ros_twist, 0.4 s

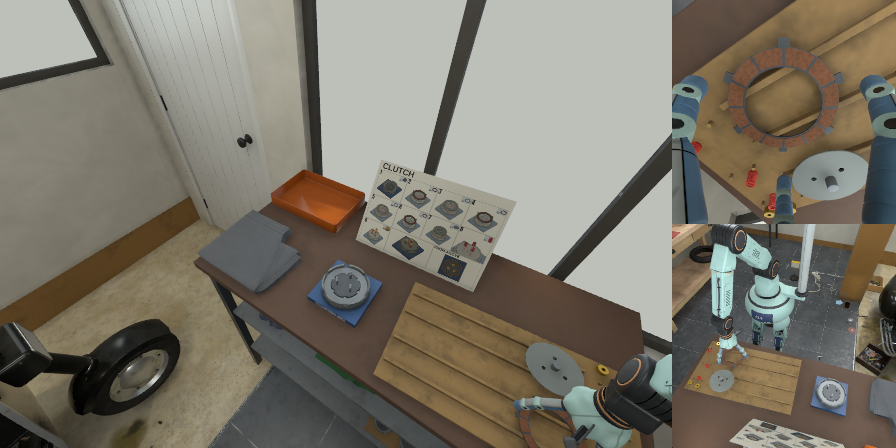R 406 -63 64, 0 0 -100, 83 56 0, 142, tips 0 -82 147, 72 41 147, -71 41 146. Base. Camera 36 256 776, 59 40 -70, 56 -83 0

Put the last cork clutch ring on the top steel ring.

twist: {linear: {x: -0.007, y: 0.005, z: -0.059}, angular: {x: 0.00, y: 0.00, z: 0.00}}
gripper: {position: 0.142}
thumb: {thumb_x: 0.000, thumb_y: 0.000, thumb_z: 0.000}
index: {index_x: 0.000, index_y: 0.000, index_z: 0.000}
middle: {middle_x: 0.000, middle_y: 0.000, middle_z: 0.000}
cmd_vel: {linear: {x: 0.000, y: 0.000}, angular: {z: 0.000}}
